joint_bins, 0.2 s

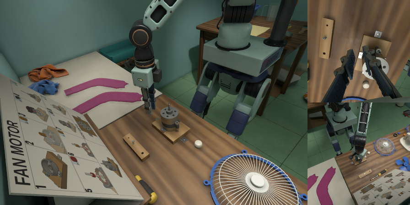R joints -31 43 -47 111 45 45 21, 491 -48 896, 1 0 -100, -89 -46 -1, 22. Torso joints 381. Base. Camera 789 385 1338, -46 -63 -63, -76 65 -10

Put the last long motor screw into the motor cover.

143 139 144 105 120 131 91 40 128 128 128 128
